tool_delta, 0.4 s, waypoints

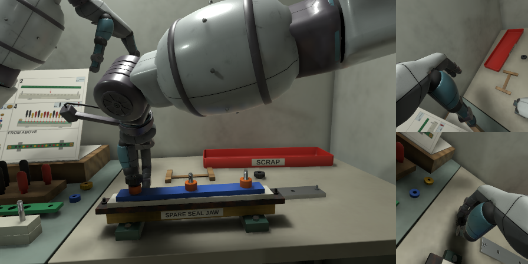R -142 214 503, 0 100 0, -5 0 100, 19, tips 22 35 153, 33 76 154, 9 75 154. L -216 -70 660, 0 100 0, -53 0 -85, 119, tips 21 13 152, 30 -130 154, 6 -130 154. Base. Camera 242, -1 17 98, 100 3 0

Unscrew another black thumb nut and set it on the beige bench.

R500500510499500500485t501517496i499492497m500492497 L500500500 B500500500
